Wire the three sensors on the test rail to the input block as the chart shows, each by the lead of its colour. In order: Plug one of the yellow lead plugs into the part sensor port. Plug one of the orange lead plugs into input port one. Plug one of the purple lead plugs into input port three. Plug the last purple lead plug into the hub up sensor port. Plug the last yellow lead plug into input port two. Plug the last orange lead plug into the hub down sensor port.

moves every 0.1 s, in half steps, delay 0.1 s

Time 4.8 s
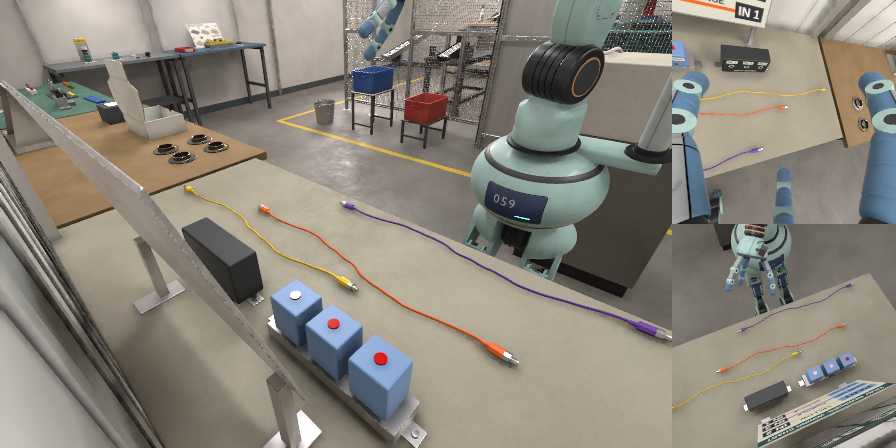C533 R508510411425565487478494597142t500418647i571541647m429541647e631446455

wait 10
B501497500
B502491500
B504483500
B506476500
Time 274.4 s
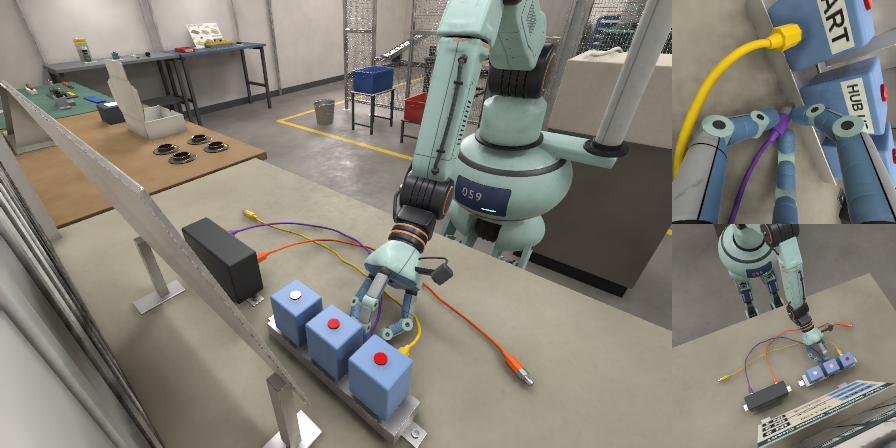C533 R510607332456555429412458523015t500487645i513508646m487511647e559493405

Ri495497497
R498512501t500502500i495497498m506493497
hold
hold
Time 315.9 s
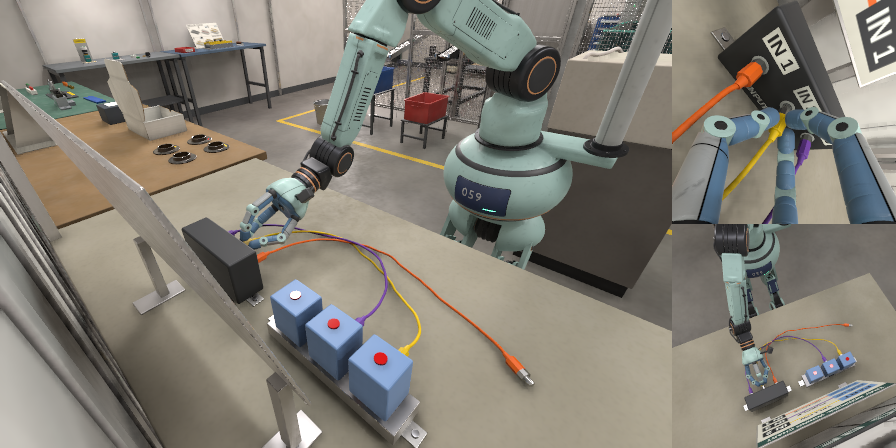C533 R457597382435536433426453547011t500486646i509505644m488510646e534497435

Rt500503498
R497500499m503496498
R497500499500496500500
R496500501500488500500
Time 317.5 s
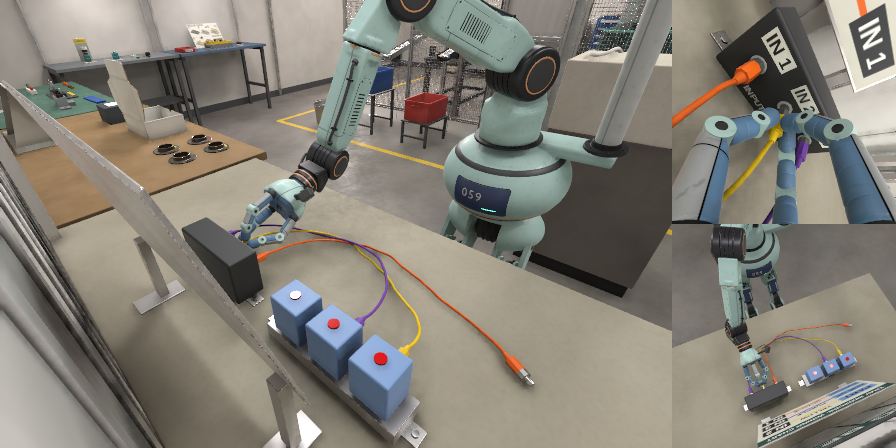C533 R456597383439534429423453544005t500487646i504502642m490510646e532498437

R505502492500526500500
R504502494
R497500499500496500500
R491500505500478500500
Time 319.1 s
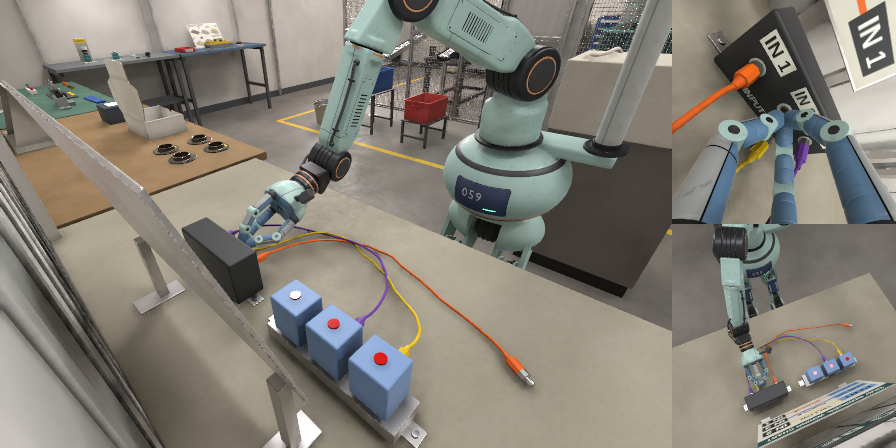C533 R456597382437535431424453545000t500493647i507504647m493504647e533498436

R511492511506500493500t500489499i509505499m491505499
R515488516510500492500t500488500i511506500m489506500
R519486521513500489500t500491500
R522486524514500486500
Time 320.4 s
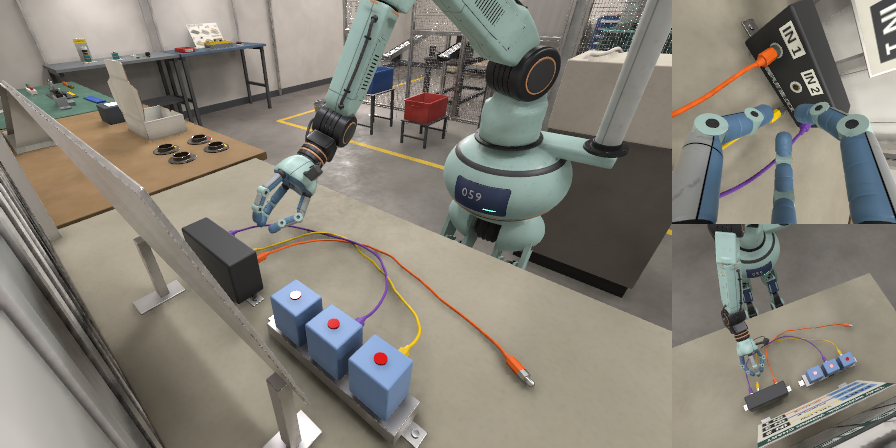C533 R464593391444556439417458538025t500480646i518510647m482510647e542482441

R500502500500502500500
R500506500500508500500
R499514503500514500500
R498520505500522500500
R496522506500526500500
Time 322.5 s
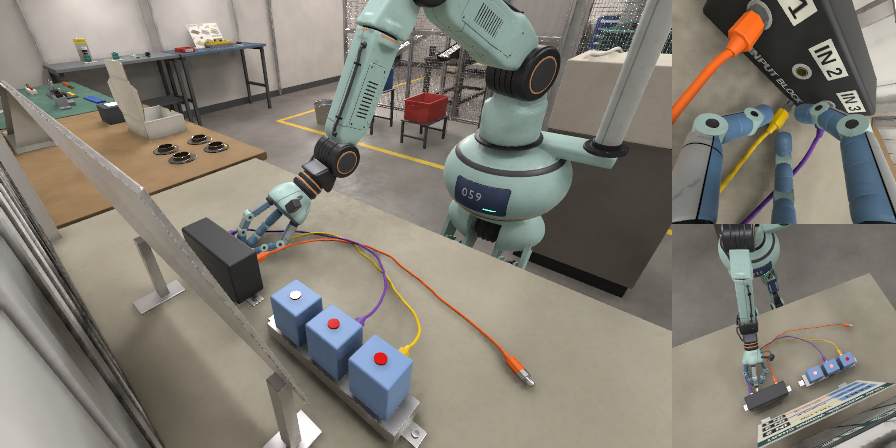C533 R454605388429556457431459560025t500480646i518510647m482510647e538494431

R494516496
R497512499t500504501i495497500m504497500
R497512499t500503501
Rt500500501i498499500m501498500
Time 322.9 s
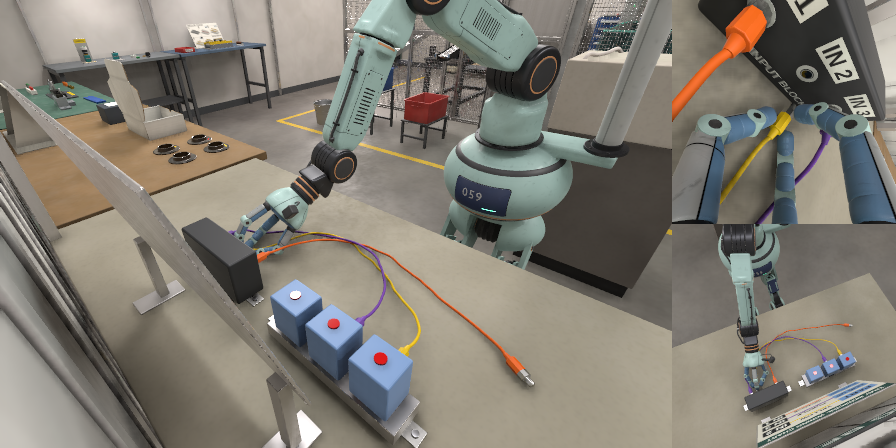C533 R453607387429556457431459560016t500486646i514508647m487510647e537496430

R498510501t500501500i495497498m504495498
Rt500504498i492496496m507493496
R500510500
R501510502t500503499i496498498m506494497
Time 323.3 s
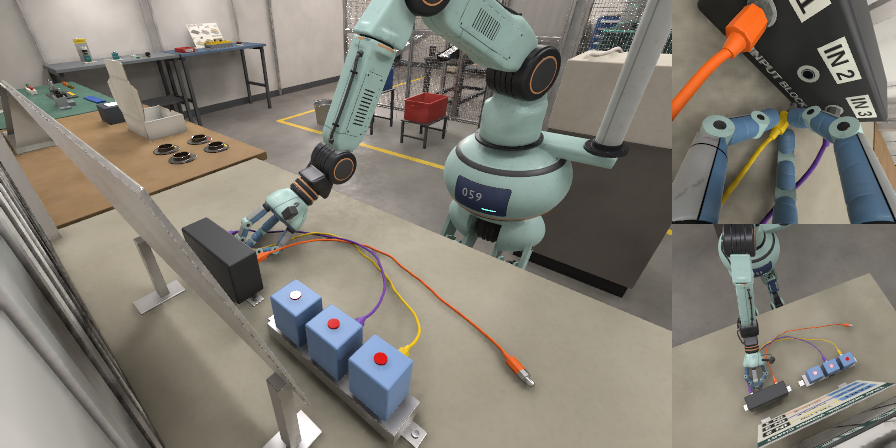C533 R453607387429556457431459560010t500487645i508505644m488511646e537496430

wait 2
R499510503
hold
R499506503
R499504503
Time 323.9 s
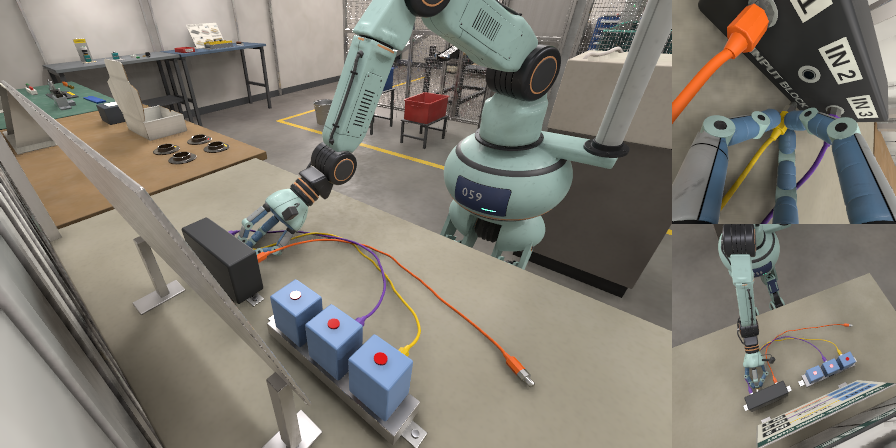C533 R453607387429556457431459560009t500487645i508505644m488511646e537496430

R499500503
R501496502
R500492500
R500488500t500502499i501500501m503494498
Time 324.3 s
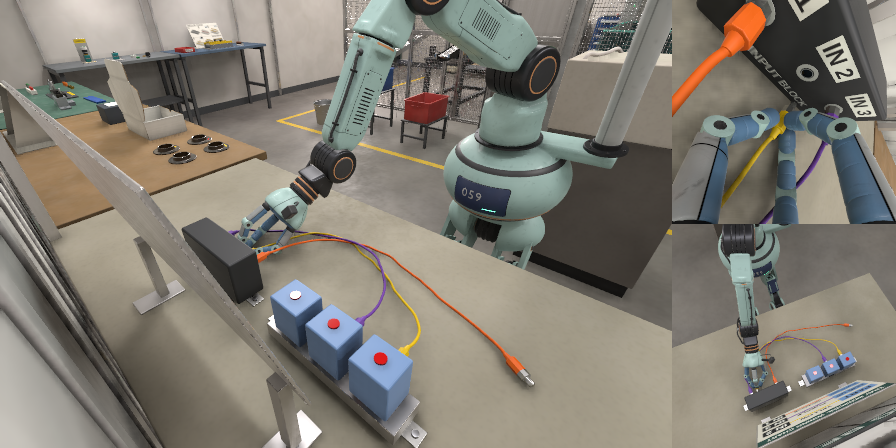C533 R453606387429556457431459560009t500486646i507504644m489510646e537495430

R500484500i502501501m502495498
R500480500t500502499
R500480500
R500482500
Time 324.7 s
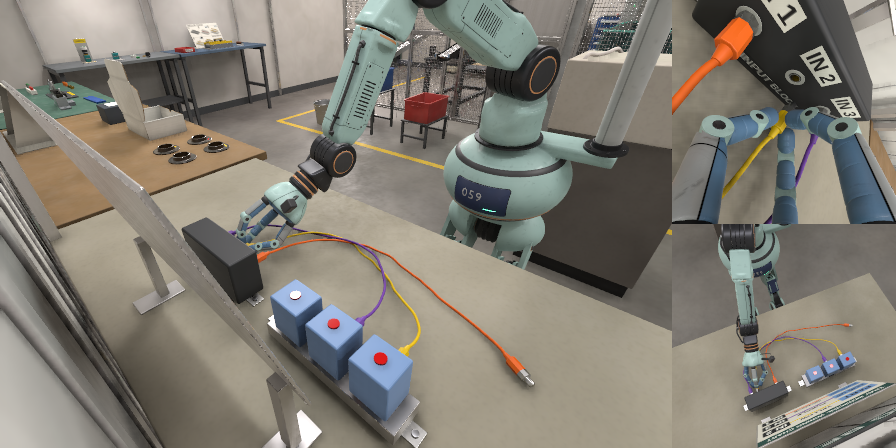C533 R453602387429556457431459560011t500485646i509505645m488509646e539492431

R500482500
R500484500
hold
hold
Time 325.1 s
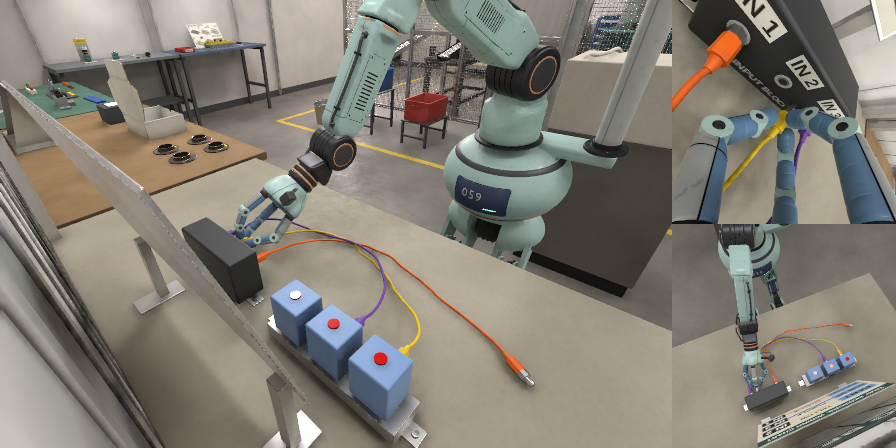C533 R453600387429556457431459560011t500485646i509505645m488509646e540490432

hold
hold
R506496504501494502500
R515492505501486502500
R525486510500478500500
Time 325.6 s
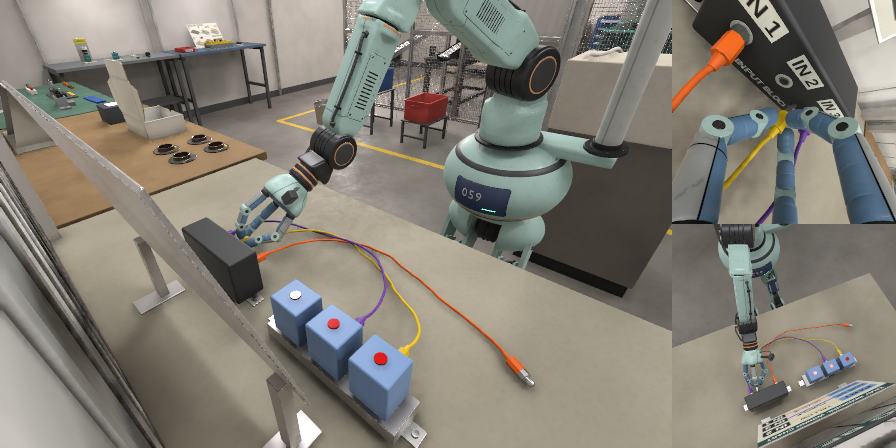C533 R456598388432556452427458555011t500485646i509505645m488509646e540489433

R532484511500472500500
R528488506502470499500
R519494499501474497500
R506502493499484498500
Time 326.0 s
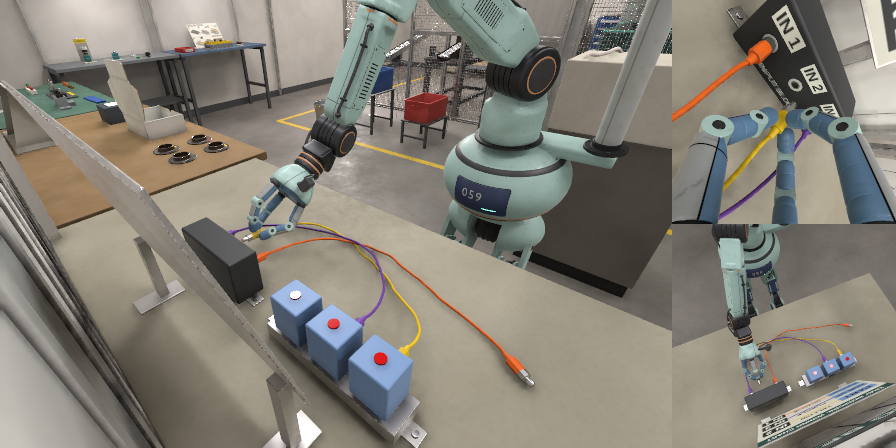C533 R461596388442556441418458540011t500485646i509505645m488509646e540486438

R496508489500490500500
R494508490
R493504492
hold
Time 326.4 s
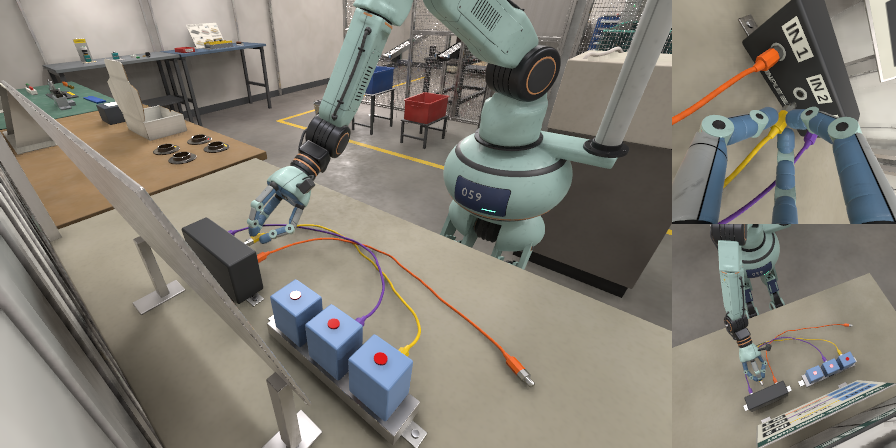C533 R460597386444556439417458537011t500485646i509505645m488509646e538488438

R499502498
hold
hold
R497500497
R495500493499502498500
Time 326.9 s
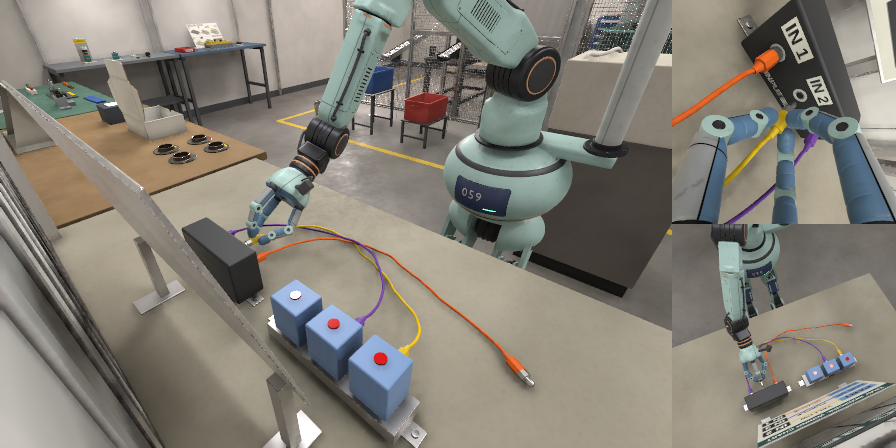C533 R459598386444556439417458537011t500485646i509505645m488509646e538488438

R492500490
R489500489
R491500488502502499500
R492498490
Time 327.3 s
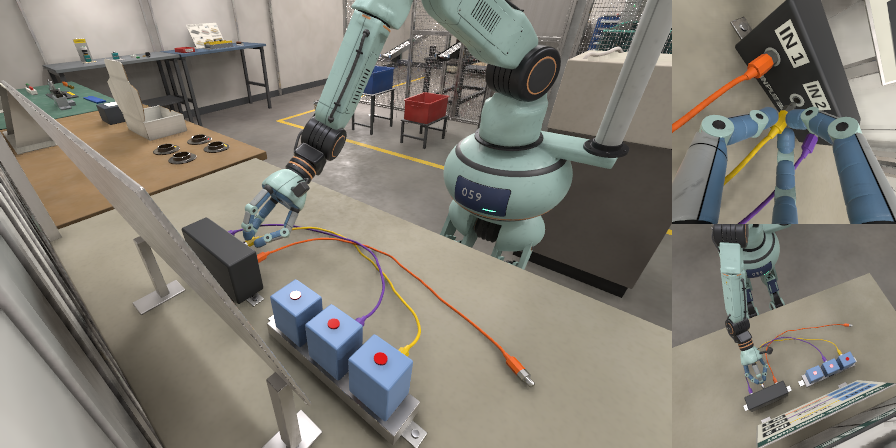C533 R458598383444557440417459538011t500485646i509505645m488509646e538489436

R493498494500500500500
R497500497
R497500499
hold
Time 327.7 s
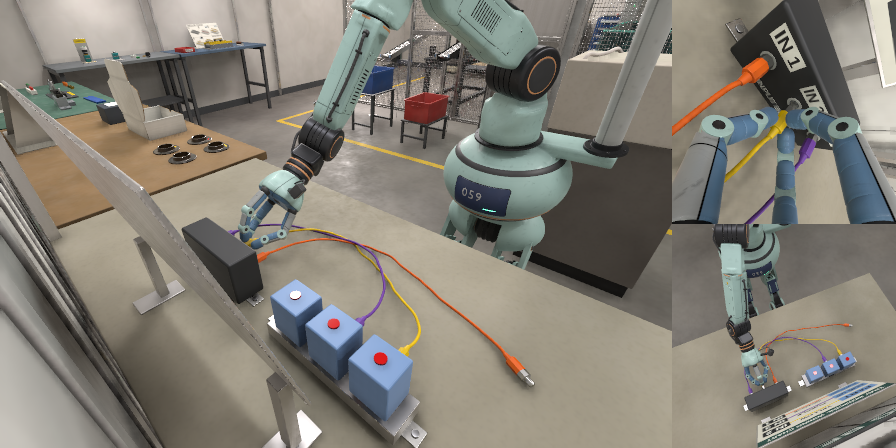C533 R457598383444557440417459538011t500485646i509505645m488509646e538489436

hold
R500500500493500505500
R500502500487500511500i499500500
R501504502482500515500t500504499m504496499
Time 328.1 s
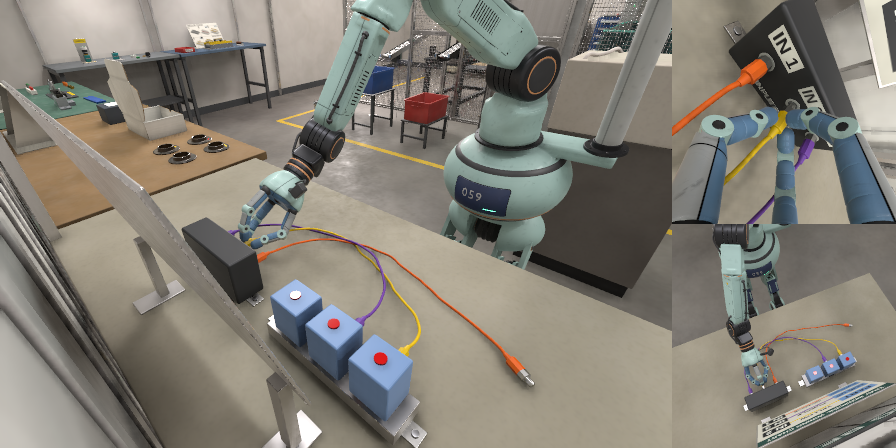C533 R457597383442552437419458540011t500485646i509505645m488509646e537491436

R501504502481500518500
R501502502483500517500i499499500m504496498
R501502502484500515500
R500502500491500510500
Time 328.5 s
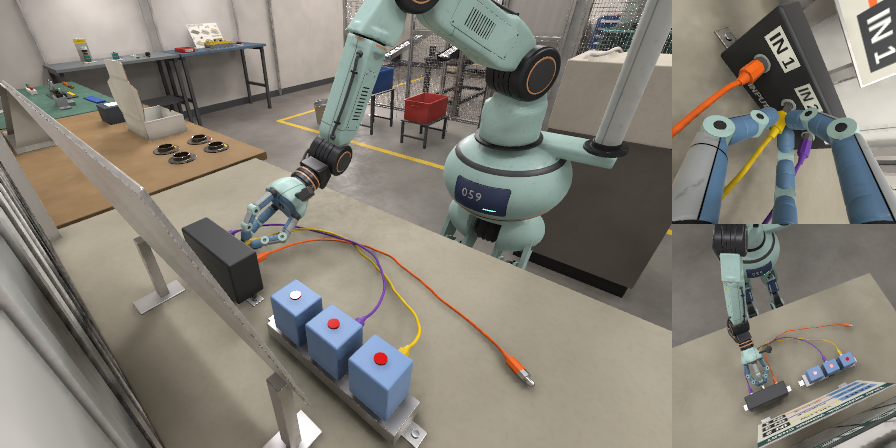C533 R457598383436535431424454546010t500485646i508505645m489509646e534496436

R499502498
hold
Rt500504498i500500499
R497500499
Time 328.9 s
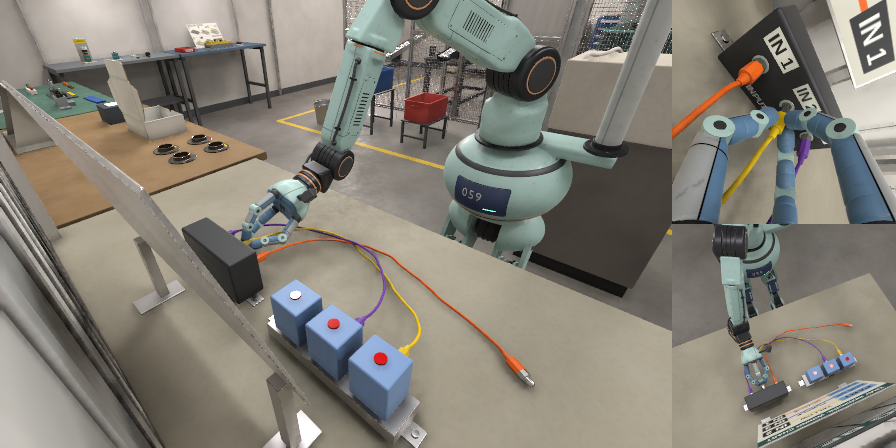C533 R457597383436535431425453546010t500485646i508504644m489509646e533497436

hold
hold
Rt500505498i499499500m505495497
Rt500506497i497498499m506494496
R496500501498492501500t500507497i496498498m507493495
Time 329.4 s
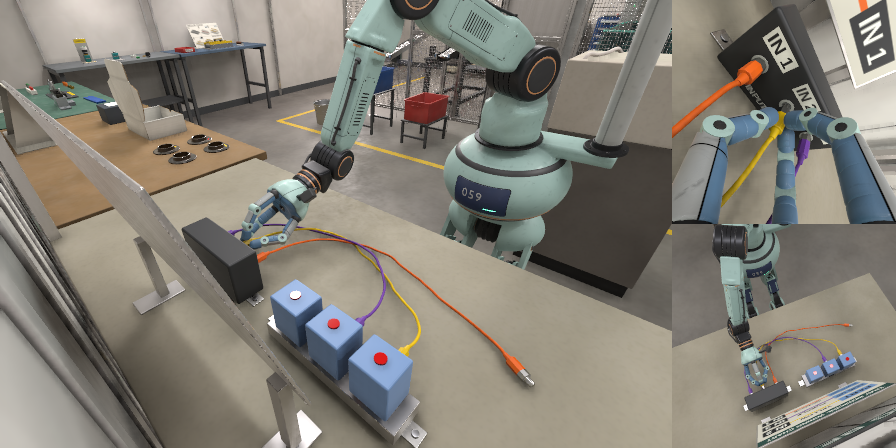C533 R457597383436534431425453546008t500486646i506503643m489509646e533497436

R494502502500486500500t500508497i496498498m508492495
R494502502500488500500t500508496i497498498m508492495
R497500499500498500500
R503500492500516500500
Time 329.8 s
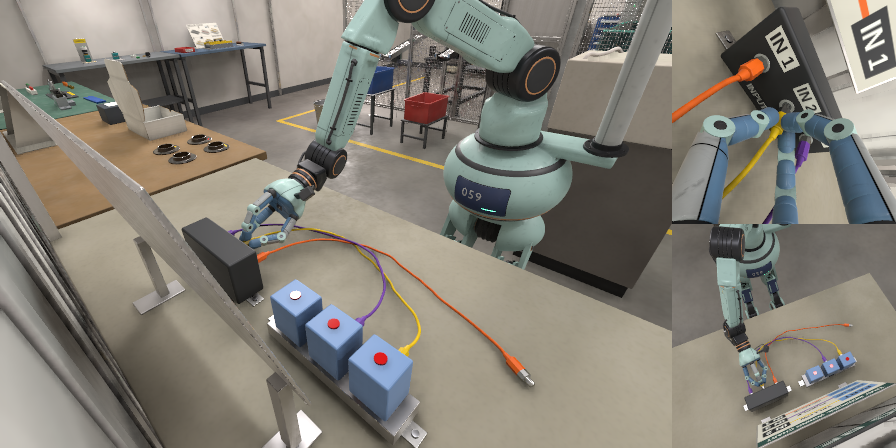C533 R456598383439534428423453543006t500486646i505503642m490509645e532498438

R506500489500528500500
R505500492500522500500
R501500497500508500500
R496500501500494500500
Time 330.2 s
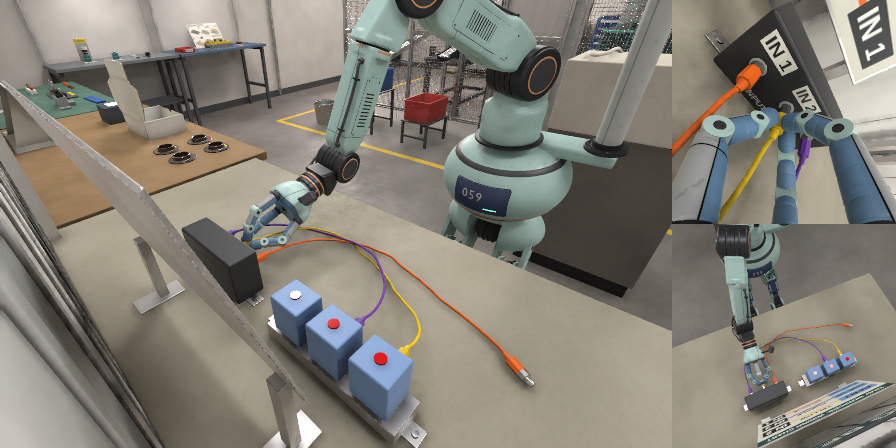C533 R457597382432534435428453551006t500486646i505503642m490509645e534497434

R495500504500486500500
Rt500507497i498499499m507492496
R498502501500496500500t500508497m508492495
Rt500505498i501500500m505494497
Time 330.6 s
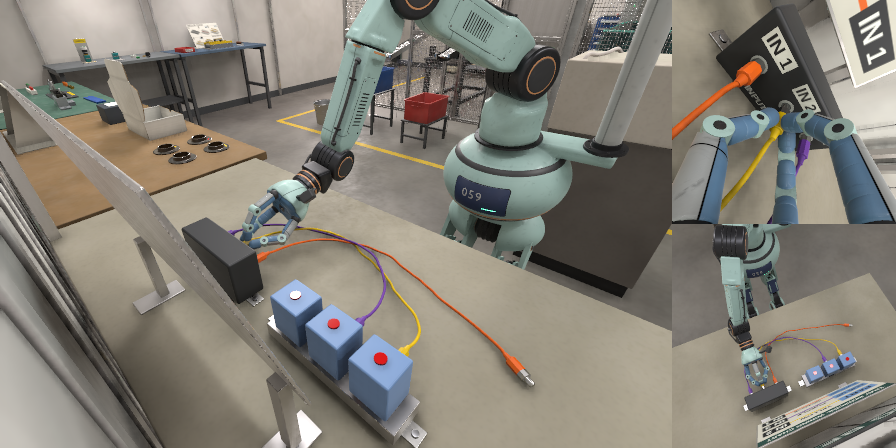C533 R457598383436535431425453547006t500486646i505503642m490509646e533497436

Rt500506498i499500500m506493497
R498500501500498500500t500508497i498499499m508492496
R496500501500492500500t500508496i497498498m508492495
R494500502500486500500
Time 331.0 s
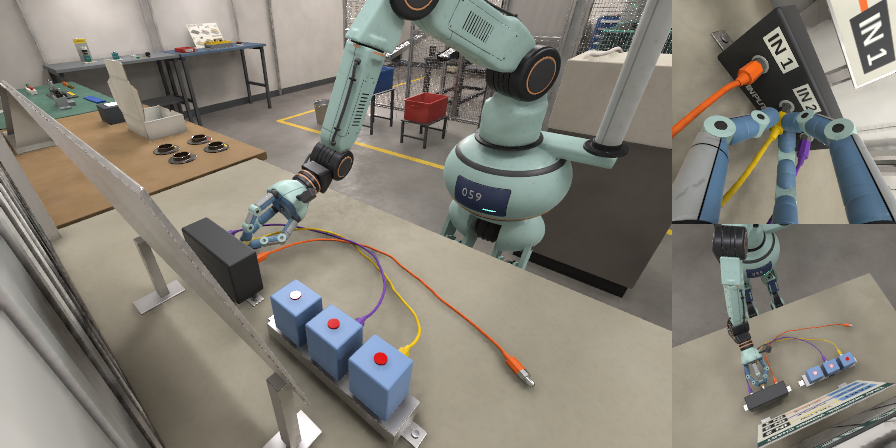C533 R457598383438535430424453545006t500486646i505503643m490509646e533498437

R494500502500490500500
R497500499500498500500
R503500492498514501500t500507497i498499500m507492496
R506500489498528501500t500508497i497499499m508491495
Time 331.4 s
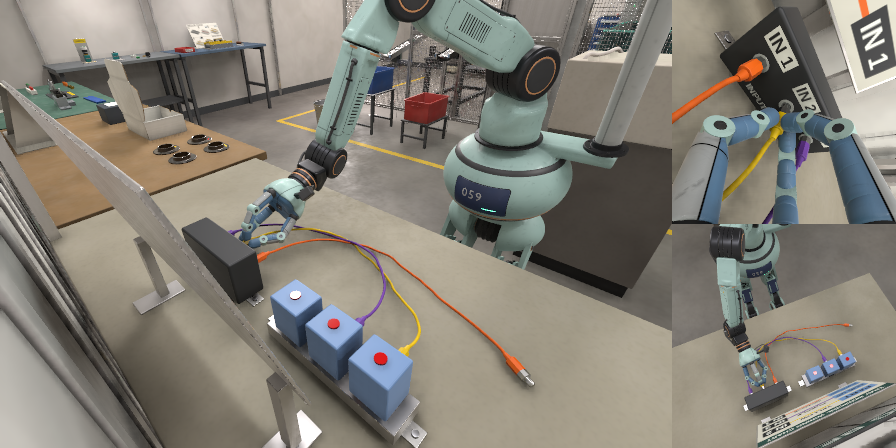C533 R456597383438534430424454545006t500486646i505503642m490509646e532498437

R505500492500522500500
Rt500508496
R496502501500494500500
R494502502500486500500
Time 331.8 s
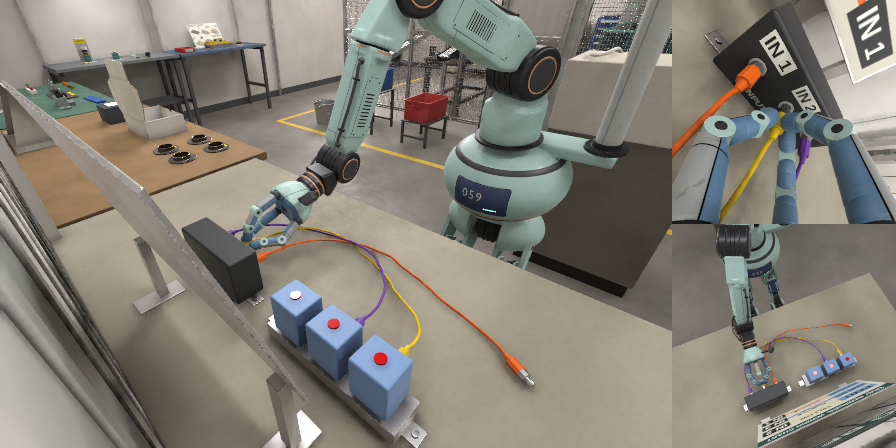C533 R457598382434534433426454549006t500486646i505503643m490509646e534497434

R494500502500490500500
hold
hold
R496500501500490500500
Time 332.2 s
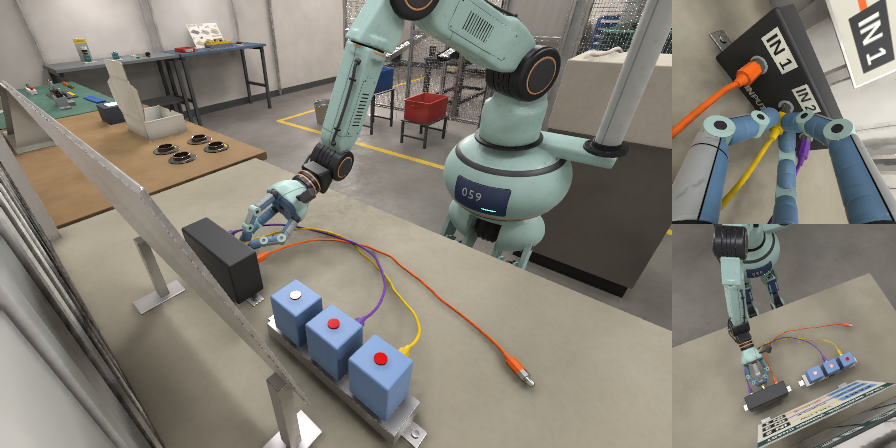C533 R457597383436534431425454546006t500486646i504503643m490509646e533497436

R494502502500484500500
R494502502500488500500
R497500499500498500500
R503498492500516500500
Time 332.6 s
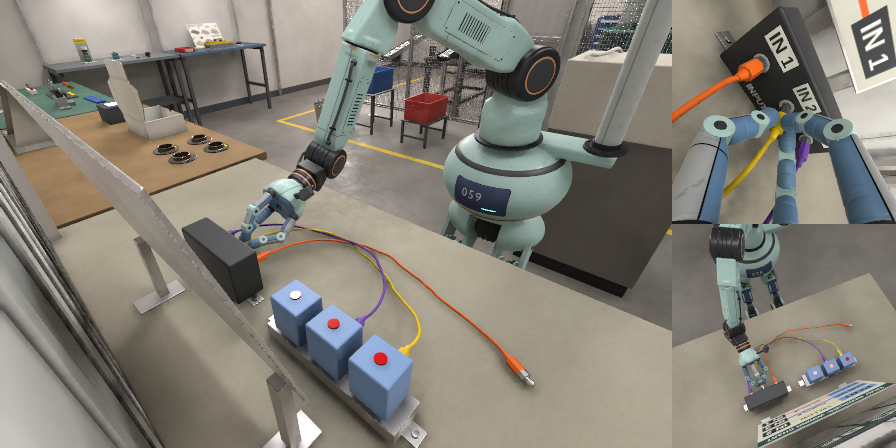C533 R456598383441534427422454542006t500486646i504503643m490509646e532498438

R506500489500528500500
R505502492500522500500
R500502496501508502500
R496500501500494500500
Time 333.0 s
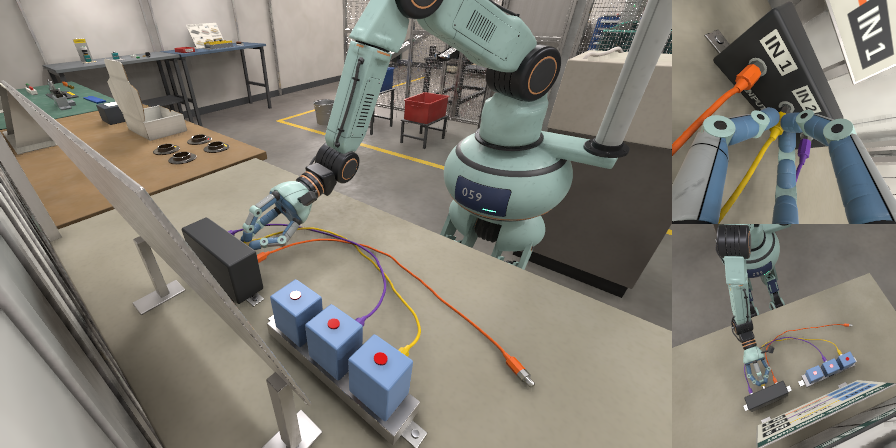C533 R457598382431534436428453552006t500486646i504503643m490509646e534497434

R494500502500486500500
R496500501500490500500
Rm507490495
hold
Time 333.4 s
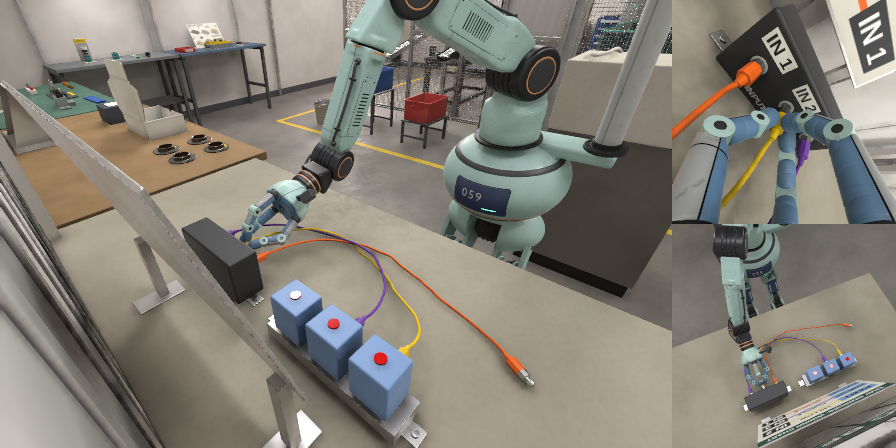C533 R457597383436534431425453547006t500486646i504503643m490509646e533497436

hold
R496500501500490500500
R494502502500484500500
R494502502500488500500
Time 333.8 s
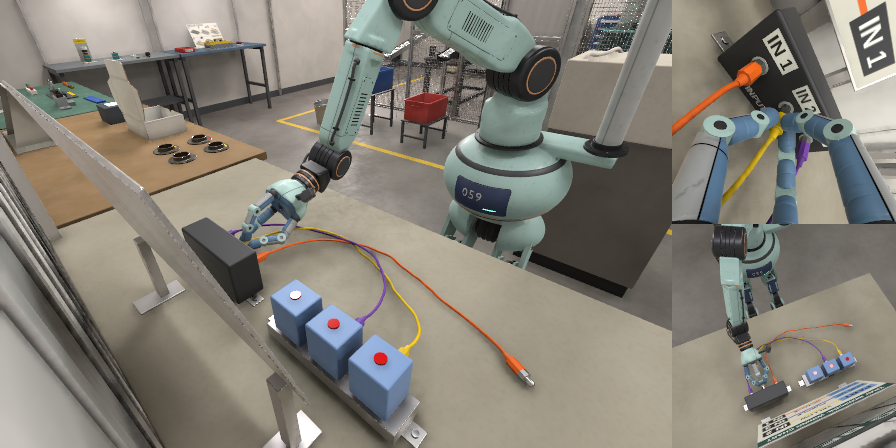C533 R456597383440534428422453542006t500486646i504503643m490509646e532498438

R497500499500498500500i498498499
R503500492500516500500
R506500489500528500500
R505500492500522500500
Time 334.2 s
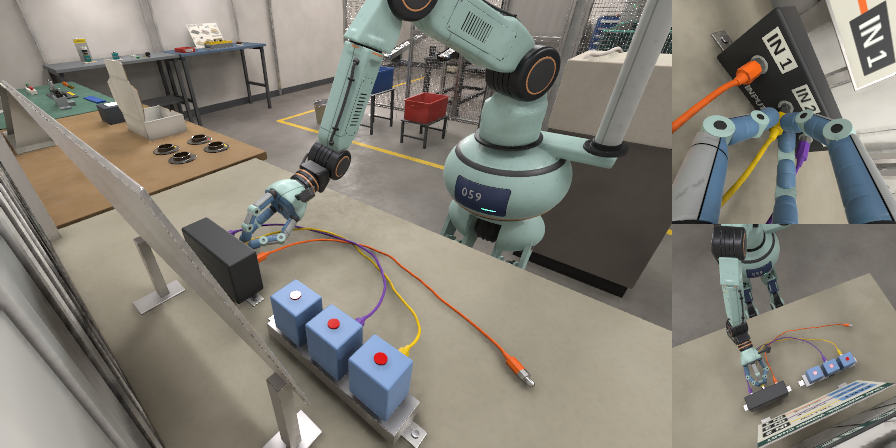C533 R457597382434534433426454549006t500486646i504502643m490509646e534497435

hold
R496502501500494500500
R494502502500486500500
R494502502500488500500
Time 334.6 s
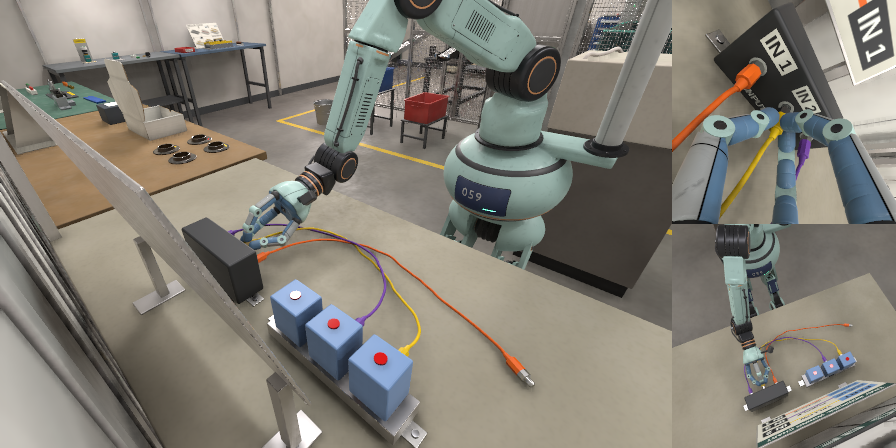C533 R457598382435534433426454548006t500486646i504502643m490509646e533497435

hold
hold
R499500498
hold
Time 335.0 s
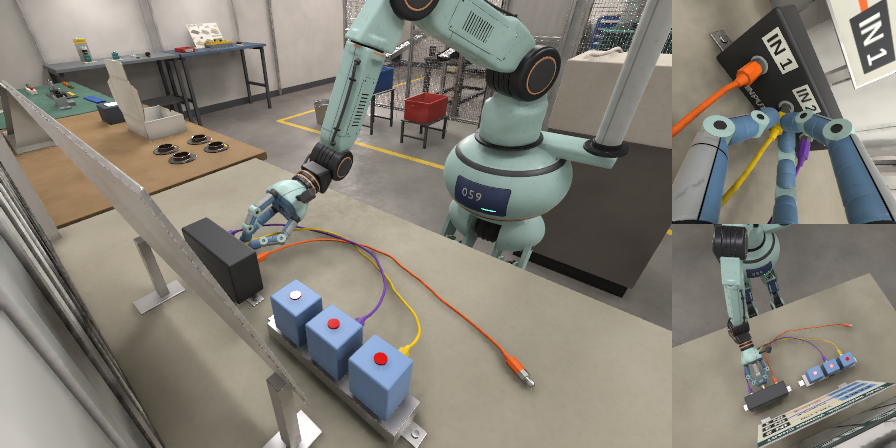C533 R456597383436534431425453546006t500486646i504502643m490509646e533498436

R496500500500492500500
R494500502500486500500
R494502502500488500500
R497502499500498500500
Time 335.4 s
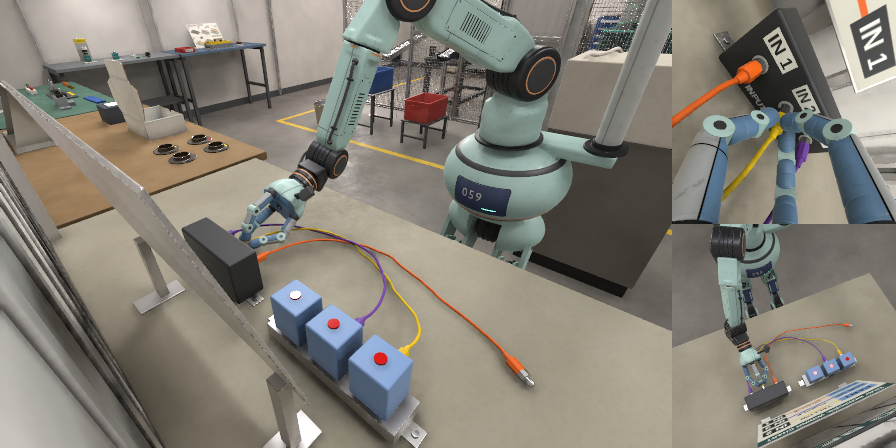C533 R456598383441534427422453541006t500486646i504502643m490509646e532498438

R503500492500516500500
R506500489500528500500
R505500492500522500500
hold
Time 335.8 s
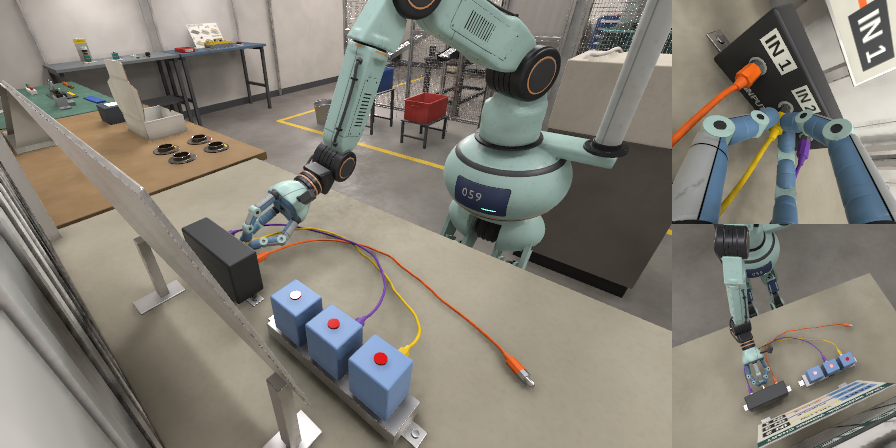C533 R457597382432535436428454552006t500486646i504502643m490509646e534497434

R496502501500494500500
R494502502500486500500
R496500501500488500500
hold
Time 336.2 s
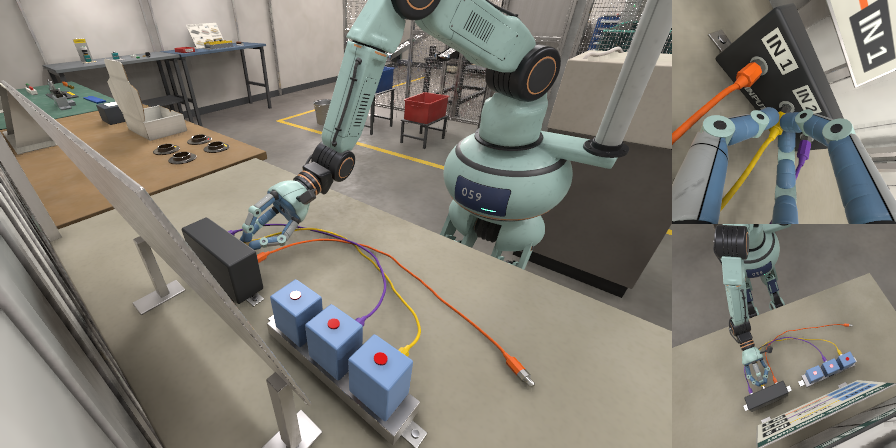C533 R457598383436535431425454547006t500486646i504502643m490509646e533497436

hold
hold
R496502501500492500500i498499498m506490495
R494502502500486500500
